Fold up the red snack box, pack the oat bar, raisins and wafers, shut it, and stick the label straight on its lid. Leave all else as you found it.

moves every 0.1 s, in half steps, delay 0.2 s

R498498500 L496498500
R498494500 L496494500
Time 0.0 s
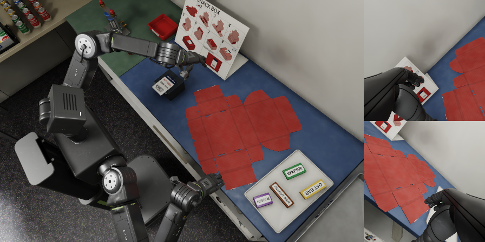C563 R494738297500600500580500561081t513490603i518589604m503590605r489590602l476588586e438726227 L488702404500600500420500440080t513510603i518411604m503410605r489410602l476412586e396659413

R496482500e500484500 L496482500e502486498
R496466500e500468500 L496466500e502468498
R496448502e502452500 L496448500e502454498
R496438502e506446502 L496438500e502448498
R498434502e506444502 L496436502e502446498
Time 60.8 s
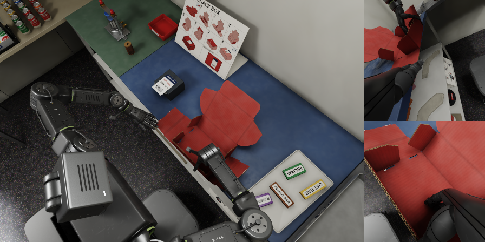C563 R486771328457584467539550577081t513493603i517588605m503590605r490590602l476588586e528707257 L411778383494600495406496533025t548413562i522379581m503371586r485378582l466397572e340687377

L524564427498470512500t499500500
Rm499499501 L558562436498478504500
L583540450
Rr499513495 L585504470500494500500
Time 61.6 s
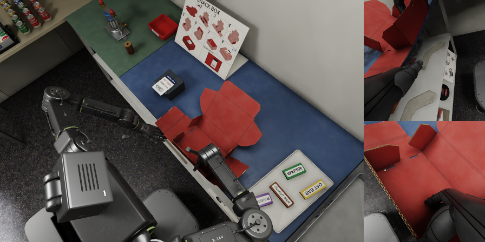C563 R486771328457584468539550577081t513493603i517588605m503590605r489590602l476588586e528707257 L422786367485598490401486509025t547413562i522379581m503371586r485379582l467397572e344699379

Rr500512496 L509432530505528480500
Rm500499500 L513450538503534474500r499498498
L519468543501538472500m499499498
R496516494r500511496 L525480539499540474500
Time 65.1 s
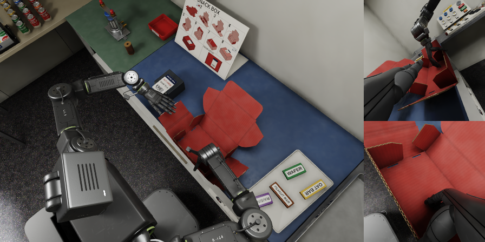C563 R486771329457584468539550578081t513493603i517588605m503590605r489591601l476588586e528707257 L445751389521595477419530550024t547413562i522379581m503373588r485379582l466397572e351700383

Rr498501500 L631558472494500488500m501500499
L627566474498498490500m500500499
L623574476500498492500m500500499
L597574477502498494500m500500499
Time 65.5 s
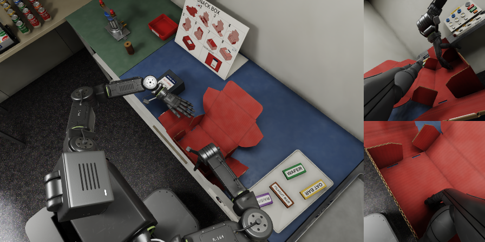C563 R486771329457584468539549578081t513493603i517588605m503589605r490591602l476588586e528707257 L467759385527592471421538548023t547413562i522379581m504374589r485379582l466397572e367714386

L553568475m500496495
L505556468
L473546455e470512489
L455534451e450502493
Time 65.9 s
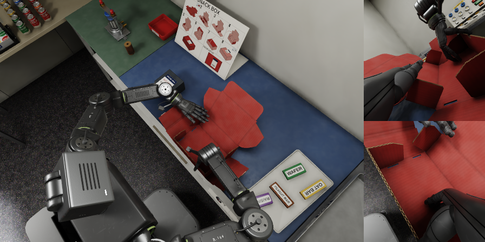C563 R486771329457584467539550578081t513493603i517588605m503589605r489590602l476588586e528707257 L481769382530591472421540547023t547413562i522379581m504375590r485379582l466397572e382724385

Rt500501500r499502500 L449524451
L451522453
L459524455
Rr499501501 L473524457498502502500
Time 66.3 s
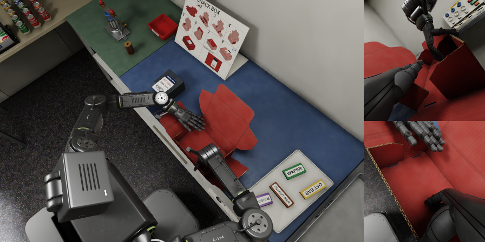C563 R486771329457584468539550578081t513493603i517588605m503589605r489590602l476588586e528707257 L474775374531591473422541547024t547413562i522379581m504373589r485378582l466396571e376725383

L493520462
L505518470t501500500l500503503
Rr500501500 L507518478t503502501l500503504
L502518486t505502502
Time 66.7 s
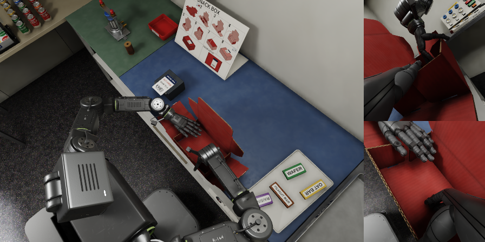C563 R486771329457584468539550578081t513493603i517588605m503589605r489590603l476588586e528707257 L471776368531591472422541547022t543411561i522379581m504373589r485379582l467395569e371725382

hold
Lt506503502
Lt506503502l500505505
Rr499501500 Lt506504502l501505506
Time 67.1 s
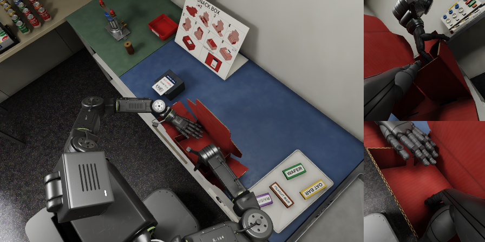C563 R486771329457584468539550578081t513493603i517588605m503589605r490590602l476588586e528707257 L472777366531591471422541547022t543411561i522379581m504373589r485379582l466395569e372726382

Lt507504502
Rr498502500 L496516496500502502500l501504504
Lt507504502
Lt507504502l500504504
Ll500502503
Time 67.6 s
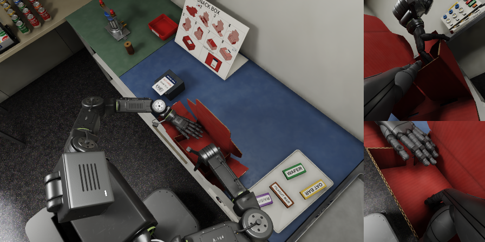C563 R486771329457584468539550578081t513493603i517588605m503589605r490590602l476588586e528707257 L472777366530591471422541547023t545412562i522379581m504373589r485379582l467397571e372726382

Lt507504502m500500499
Lt507504502l500503504
Lm500500499
Lm500496495
R492512492494500508500t500507503i500495501m500495501r499496500l500497502
R492506492496504506500t500506502i500490501m500489500r500490500l501493504
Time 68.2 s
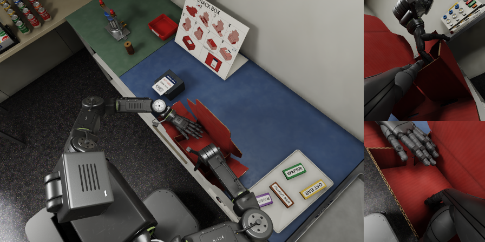C563 R486771329457584468539550578081t513493603i517588605m503589605r490590602l476588586e528707257 L472777366530591471422541547023t548413563i522379581m504376591r485379582l467397571e372726382

R490494492498506504500t500510502i500496501m500499500r500492501l501495503
R492472494504512500500t500523501i500496501m500499501
R496446494510510494500t501534498i500491502m500497501 Lt505503501
R500424492518498487500t502534495i500486502m500493501 L494518494500500500500
